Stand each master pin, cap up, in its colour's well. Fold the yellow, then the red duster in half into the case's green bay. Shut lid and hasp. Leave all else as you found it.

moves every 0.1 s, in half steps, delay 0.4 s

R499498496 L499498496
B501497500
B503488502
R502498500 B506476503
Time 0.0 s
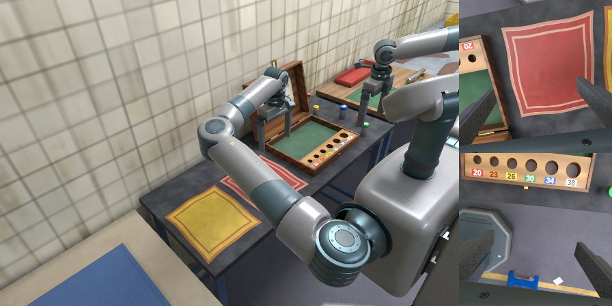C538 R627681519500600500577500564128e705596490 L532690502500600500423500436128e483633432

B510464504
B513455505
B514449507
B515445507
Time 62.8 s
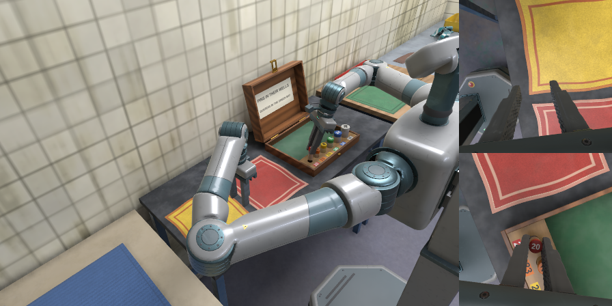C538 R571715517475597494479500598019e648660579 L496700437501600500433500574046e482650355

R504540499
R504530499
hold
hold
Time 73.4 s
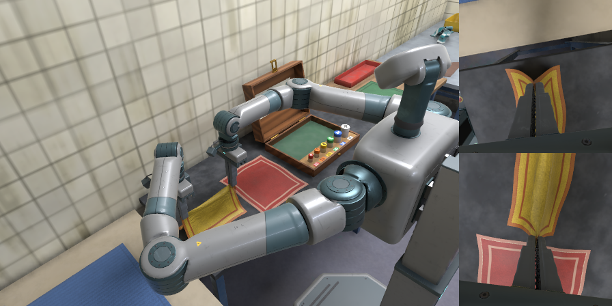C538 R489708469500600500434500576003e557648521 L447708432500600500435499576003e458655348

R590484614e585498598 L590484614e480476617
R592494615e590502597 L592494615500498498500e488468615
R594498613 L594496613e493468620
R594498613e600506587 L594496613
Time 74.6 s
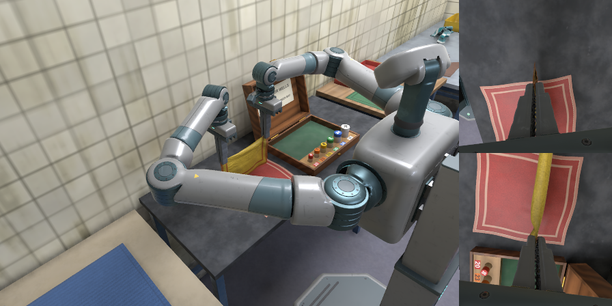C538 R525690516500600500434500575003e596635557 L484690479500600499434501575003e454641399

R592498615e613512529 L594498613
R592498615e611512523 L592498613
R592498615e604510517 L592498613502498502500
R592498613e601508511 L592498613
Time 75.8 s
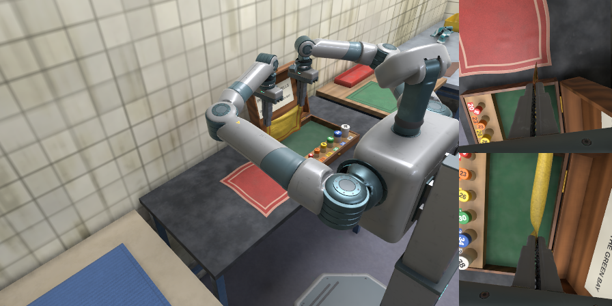C538 R570690575499600500434500575003e652641571 L529690537500600499433501574003e487637462

hold
L506496507
R500496498
hold
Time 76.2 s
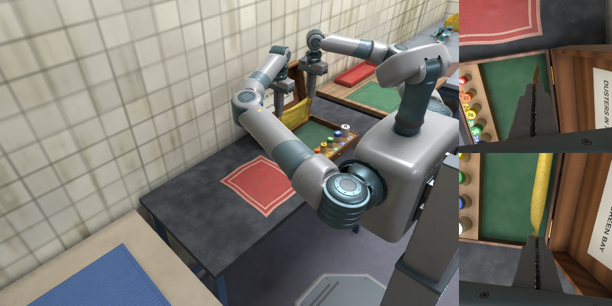C538 R583690591499600499433500574003e663642570 L542691554500600499433501575003e507636476

hold
hold
L499498496
hold
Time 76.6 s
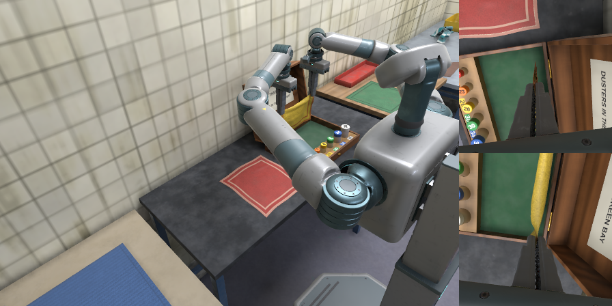C538 R585690594500600500433500574003e665642570 L544690556500600500433500575003e511635478

hold
hold
hold
R500502498 L500502498
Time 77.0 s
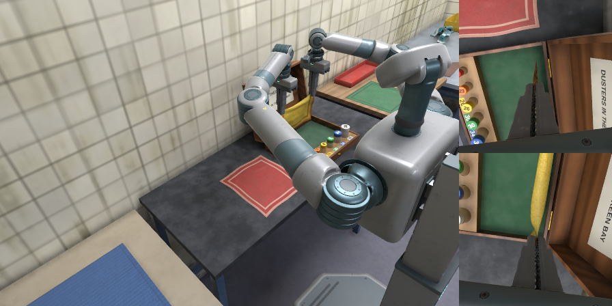C538 R585690594500600500433500574003e665642570 L544690557500600500433500575003e512635478

R491522504 L490522502
R483546508 L483546506
R488564501 L487564499
R501570487e506526501 L501570487
R520566471 L522566471
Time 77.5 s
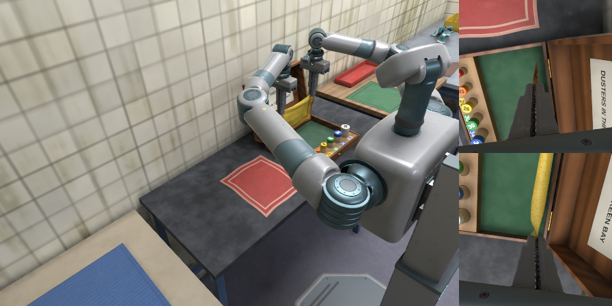C538 R585691594500600500433500574003e665642570 L544691557500600500433500575003e511635478

R536558458 L535560456e478538492
R542556450 L542556448e475534487
R544556448 L544556446e479532490
R544556448 L544558448500500500500
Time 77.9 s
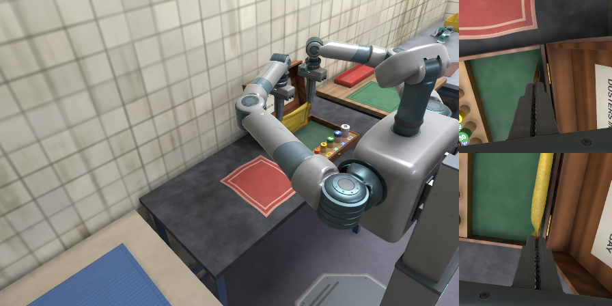C538 R584701594500600500433500574003e664646570 L542701557500600500433500575003e510641478

R542556448502500502500 L542558450502498502500
R542556450503500503500 L542556450505500503500
R542558450505500505500 L542558450505500503500
R541560450505500505500 L541560450505500505500
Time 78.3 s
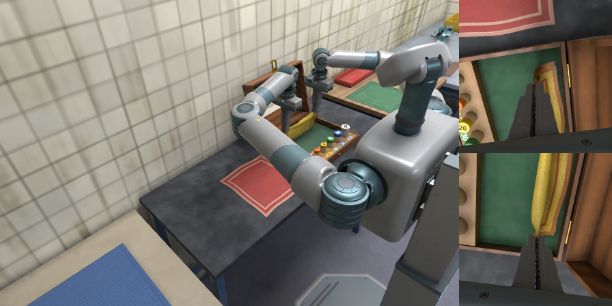C538 R591711586500600501433499574003e673650569 L549711549499600500433499575003e505647476

R541560452505500505500 L541560452505500505500
R539558455505500505500 L537558455505500505500
R534550458505500505500 L534550458505500503500
R522532471 L524534468
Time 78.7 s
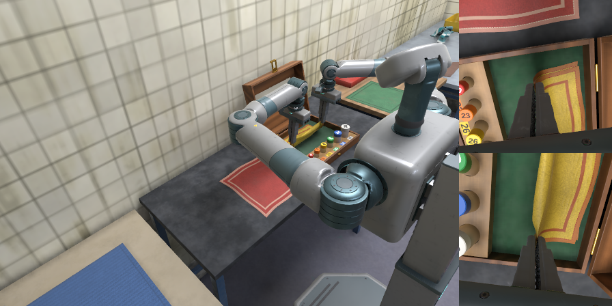C538 R598721579498600503433496574003e682654566 L556721541497600503433496574003e503652475

R513516483
hold
R501500496
hold
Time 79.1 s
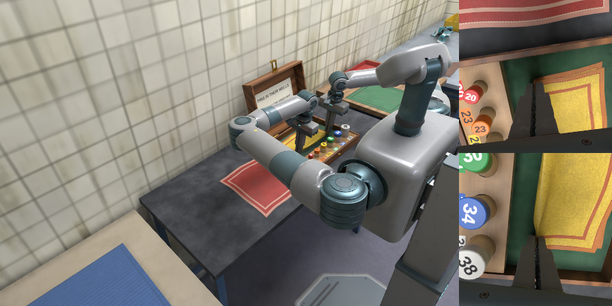C538 R604731572495600506433492574003e691657563 L562730534495600506433492574003e502658474

hold
hold
hold
R497498497 L499498496500500502500
hold
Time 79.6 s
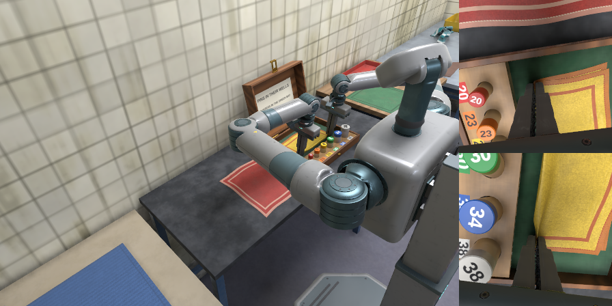C538 R605732571494600506433492574003e693658562 L563732533495600506433492574003e502660474

hold
hold
R500498498500500500523 L500498498502500500523
hold
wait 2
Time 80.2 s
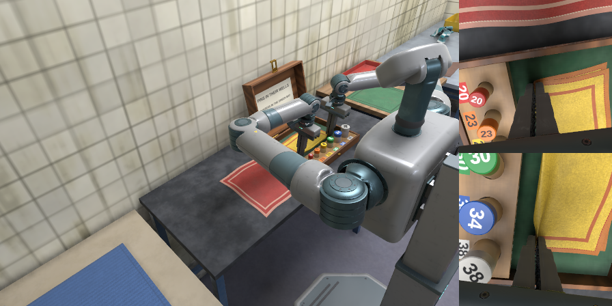C538 R604732570495600506433492574003e693658562 L563732533494600506433491574003e502660474

R502492498 L500494498
R500464498498500498500 L498466498497500497500
R493434495495500495500 L492436493495500495500
R468422476495500495500e455474520 L470422476492500493500e472456485
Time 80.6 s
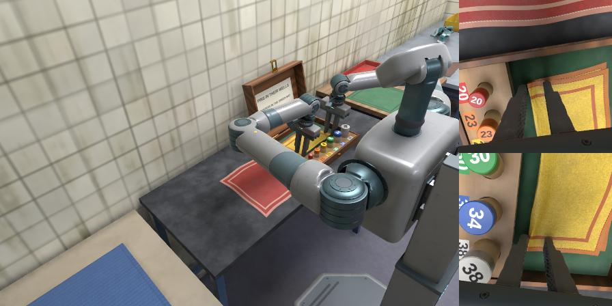C538 R604732571495600506433492574026e693658562 L563732533494600507433491574026e502660474

R440430451495500495500 L442430451493500495500e445458465
R417452428 L418450432495500495500
R404470414497500497500 L403470419
R397482410 L397482412
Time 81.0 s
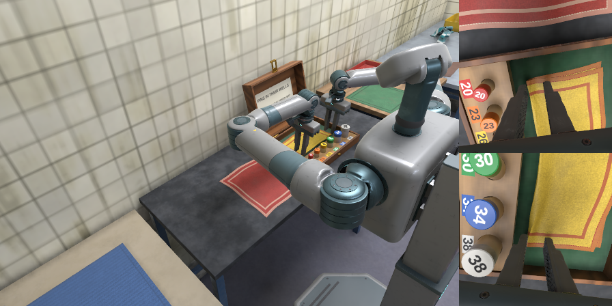C538 R604726571496600505433494574026e692657562 L563726533496600505433494574026e502658474

R398488407498500498500e367496527 L397488410
R396490406498500498500 L399490409498502500500
R396490406 L399492409
R396490406 L396492408496500499500
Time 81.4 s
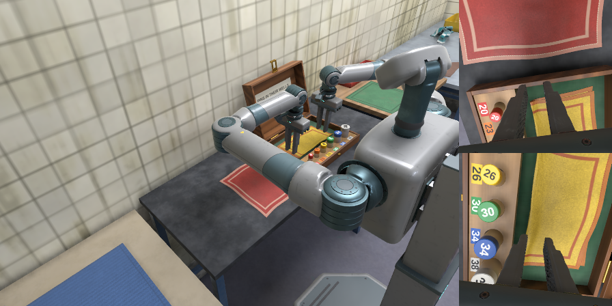C538 R590718559498600503433497574026e678654567 L549718522498600503433497574026e490652465

R396490406498502500500 L396492408e427494389
R396490406 L397490410498500498500
R394490406 L397490410
R396490406498500498500 L397490410498502498500
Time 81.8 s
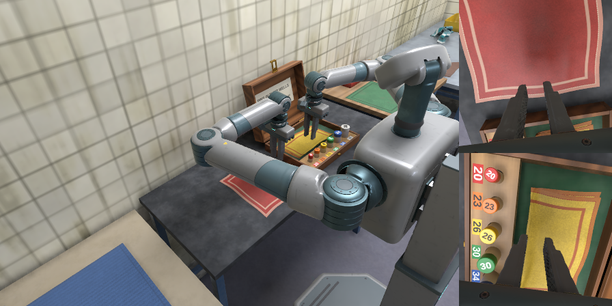C538 R573717544499600502433498574026e657654571 L532717508498600502434497575026e475652449

R396490408 L399490411
R406492416 L407492418
R421492427 L421492429
R449494452 L449494452
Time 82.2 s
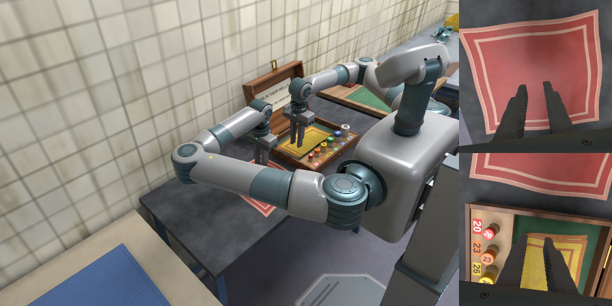C538 R558716531499600501434499575026e633653571 L517716495499600501434499575026e463651430

R474496475
hold
hold
hold
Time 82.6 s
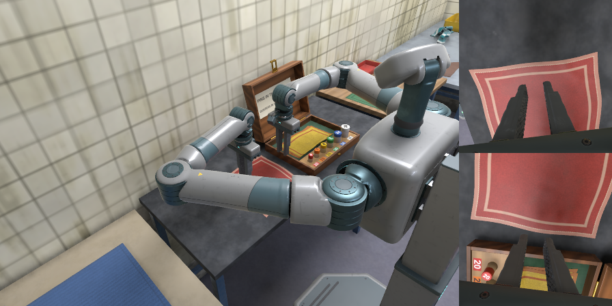C538 R542715517501600500434500575026e611653565 L501715482500600501434500575026e456651410

hold
hold
hold
R504498501 L502498502
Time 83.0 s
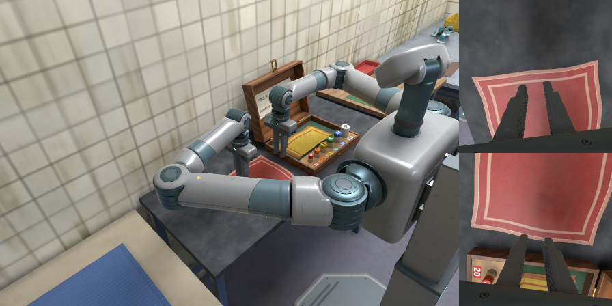C538 R538714514500600500434500575026e607653563 L498714479500600500434500575026e455651406

hold
hold
hold
hold
R509522502500502500520e504510501 L504522501500500500520
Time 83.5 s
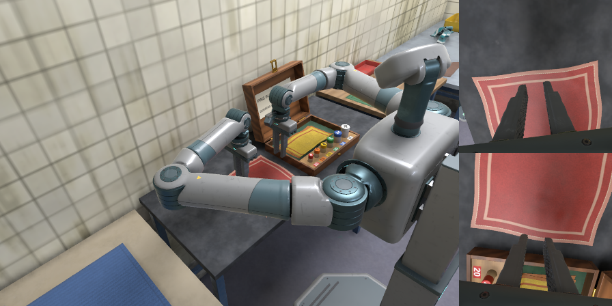C538 R538714514500600500434500575026e607653564 L498714479500600500434500575026e455651406

R513548505e513526503 L506548501e501524506
R516578507e515546503 L507578503
R511592506e515558501 L507592503500502500500
R511594502e512558499 L506592501
R506580501 L504580499
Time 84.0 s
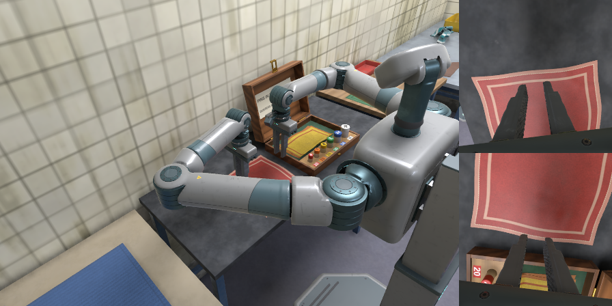C538 R539715515500600500434500575040e607653564 L498715479500600500434500575027e455652406

R504558499 L502558498
R502538500 L502538498
L502520500
R502508500
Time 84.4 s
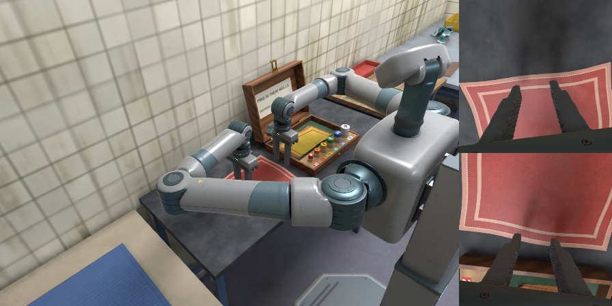C538 R541729516500600500434500575046e610661564 L499729480500600500435500576046e455659407

hold
hold
R502504500500500500490 L502504500500500500490
R502506500500500500490 L502506500500500500490
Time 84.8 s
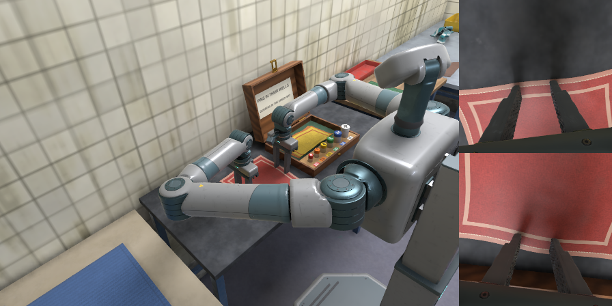C538 R541737516500600500434500575046e611666564 L499737479500600500435500576046e456663407

R502506500500500500490 L502506500500500500490
R502506500500500500490 L502504500500500500490
R502506500500500500490 L500504500500500500490
R502504500500500500490 L500504500500500500490
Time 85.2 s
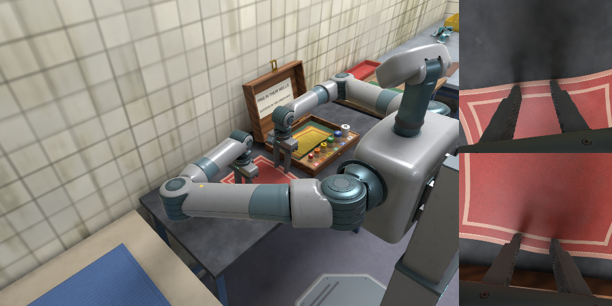C538 R541737516500600500434500575046e611666564 L499737479500600500435500576046e456663407

R502504500500500500490 L500504498500500500490
R502506500500500500490 L500504498500500500490
R502506500500500500490 L502504498500500500495
R502506500500500500491 L502504498500498500495
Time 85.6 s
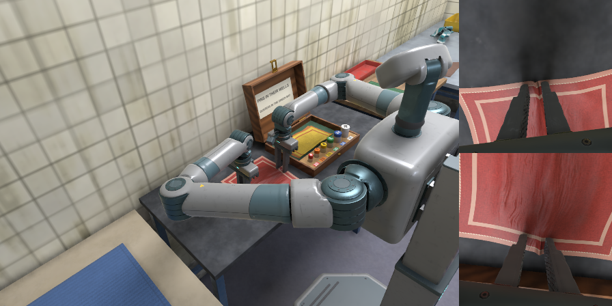C538 R541737516500600500434500575028e611666564 L499737479500600500435500576020e456663407

R503506497500500500495
R503506497500500500495
hold
hold
